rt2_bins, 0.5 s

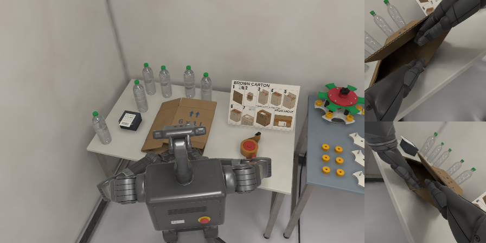R 441 -40 780, 23 7 -97, 94 25 24, 30, tips 56 104 75, 27 144 97, 4 153 102, -18 143 100, -40 121 87. L 464 79 727, -4 -18 -98, -87 49 -5, 30, tips 56 -104 75, 27 -143 96, 4 -154 101, -19 -145 97, -40 -124 85. Base. Camera -590 -23 2228, 69 1 -73, -7 -100 -7

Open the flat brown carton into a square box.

0 144 172 173 128 128 128 176 128 128 128 128 128 128 128 128 128 128 129 126 128 128 128 128 128 128 128 128 128 186 128 128 128 128 128 128 128 130 130 129 129 128 128 128 128 128 128 128
